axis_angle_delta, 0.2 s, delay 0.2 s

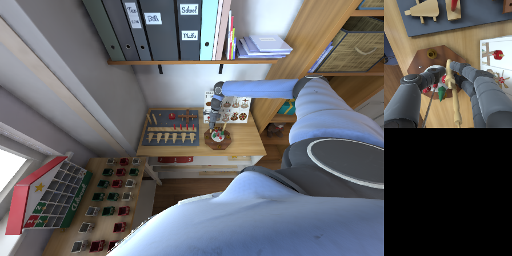R 665 -447 121, -1 1 -100, 81 -59 -1, 8, tips 0 -17 177, 15 13 178, -15 16 178. Base. Head -23 53. Camera 125 -38 978, 55 -23 -80, -39 -92 0

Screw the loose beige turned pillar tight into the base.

position: 0.0 0.1 0.0; rotation: 0.14 0.09 0.99 0.6; gripper: 1.6; thumb: 0.0 -0.3 0.0; index: 0.0 0.5 0.0; middle: 0.0 0.4 0.0
base: 0.0 0.0 0.0
head: 0.1 -0.1
